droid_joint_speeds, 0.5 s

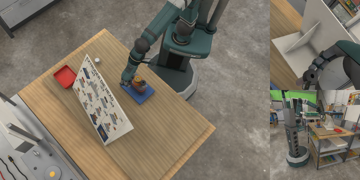R joints 27 5 105 33 0, 533 -228 1007, -1 0 -100, 89 -46 -1, 22, tips 15 26 124, 21 64 125, 4 62 125. Torso joints 487. Base. Camera 1040 -69 2137, -38 -9 -92, -27 96 1

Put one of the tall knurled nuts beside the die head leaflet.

[-0.12, 0.48, -0.07, -0.42, 0.00, 0.92, 0.000, 0.000, 0.000, 0.000, 0.000, 0.000, 0.000, 0.000, 0.000, 0.000, 0.000, 0.000, 0.000]
